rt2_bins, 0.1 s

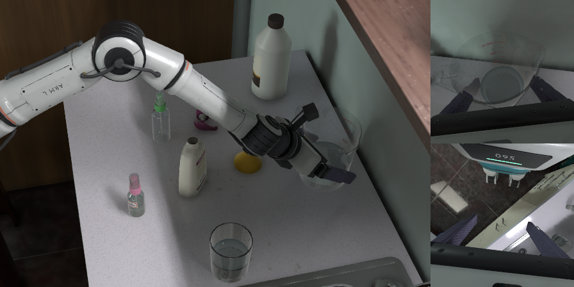R 305 17 1233, 0 0 -100, 0 100 0, 128. L 519 755 964, 27 69 -67, 93 -37 0, 115. Camera 903 -213 2063, -40 56 -72, 80 60 2

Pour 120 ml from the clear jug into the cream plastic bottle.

0 128 128 128 128 128 128 0 128 128 126 128 128 128 45
